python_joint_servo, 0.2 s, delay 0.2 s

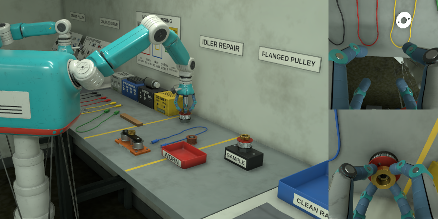R joints -43 136 -6 86 -31 48 144, 338 -633 63, -1 0 -100, 98 18 -1, 29, tips 0 -21 122, 21 0 122, 0 22 123, -21 0 123. L joints 105 23 -70 81 -76 96 -8, 418 -30 211, 0 0 -100, 0 -100 0, 71, tips 0 45 124, 39 0 123, 0 -39 123, -39 0 123. Torso joints 420. Base. Camera -1425 -765 649, 94 12 -32, 13 -99 1
right.servo_j([-0.756, 2.373, -0.106, 1.499, -0.546, 0.833, 2.514])
right.gripper.move(0.029)
right.move_thumb(0.000, -0.021, 0.122)
right.move_index(0.021, 0.000, 0.122)
right.move_middle(0.000, 0.022, 0.123)
right.move_ring(-0.021, 0.000, 0.123)
left.servo_j([1.835, 0.393, -1.217, 1.422, -1.334, 1.672, -0.141])
left.gripper.move(0.071)
left.move_thumb(0.000, 0.045, 0.124)
left.move_index(0.039, 0.000, 0.123)
left.move_middle(0.000, -0.039, 0.123)
left.move_ring(-0.039, 0.000, 0.123)
torso.move(0.420)
base.move(0.000, 0.000, 0.000)

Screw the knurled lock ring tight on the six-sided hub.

right.servo_j([-0.443, 2.409, -0.314, 1.606, -0.567, 0.910, 2.549])
right.gripper.move(0.014)
right.move_thumb(0.000, 0.006, 0.105)
right.move_index(-0.014, 0.000, 0.096)
right.move_middle(0.000, -0.016, 0.095)
right.move_ring(0.016, 0.000, 0.096)
left.servo_j([1.835, 0.395, -1.216, 1.424, -1.333, 1.672, -0.140])
left.gripper.move(0.072)
left.move_thumb(0.000, 0.043, 0.124)
left.move_index(0.043, 0.000, 0.123)
left.move_middle(0.000, -0.043, 0.123)
left.move_ring(-0.043, 0.000, 0.123)
